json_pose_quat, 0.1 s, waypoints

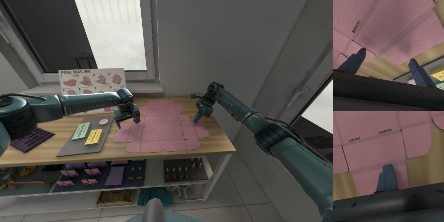R 605 -225 779, 0 34 -94, 100 -3 -1, 0. L 616 163 782, 30 16 -94, -46 89 0, 95. Base. Camera 118 -8 1203, 81 -7 -58, -9 -100 0
{"right": {"position": [0.605, -0.225, 0.779], "rotation": [0.125, -0.707, -0.686, -0.122], "gripper": 0.000}, "left": {"position": [0.616, 0.163, 0.782], "rotation": [0.169, -0.232, 0.957, 0.040], "gripper": 0.095}, "base": [0.000, 0.000, 0.000]}

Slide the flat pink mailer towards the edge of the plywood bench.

{"right": {"position": [0.604, -0.225, 0.748], "rotation": [0.121, -0.703, -0.690, -0.124]}, "left": {"position": [0.615, 0.163, 0.752], "rotation": [0.169, -0.230, 0.958, 0.033], "gripper": 0.080}}
